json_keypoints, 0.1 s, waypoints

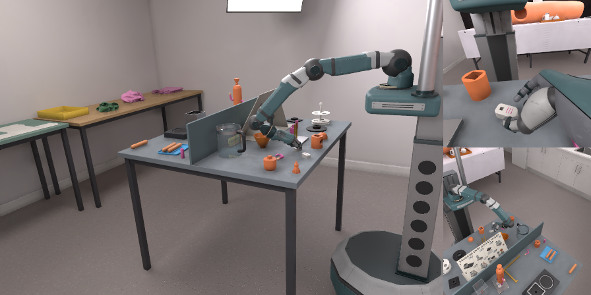R 455 138 30, -24 -67 -70, -95 33 0, 22, tips 15 21 124, 15 72 126, 6 44 74. Base. Camera -83 1584 536, 53 -79 -31, -84 -54 -7
{"arm": {"points": [483.6, 219.0, 113.8, 475.3, 131.4, 29.6, 435.4, 145.1, 29.8], "thumb": [15.0, 20.8, 124.4], "index": [15.2, 72.3, 125.5], "middle": [6.1, 43.6, 74.3]}, "base": [0.0, 0.0, 0.000]}

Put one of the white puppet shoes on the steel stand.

{"arm": {"points": [480.5, 217.2, 105.8, 474.1, 129.3, 21.7, 434.1, 142.4, 21.5], "thumb": [15.4, 20.4, 123.3], "index": [15.8, 73.2, 125.2], "middle": [6.1, 43.6, 74.5]}}
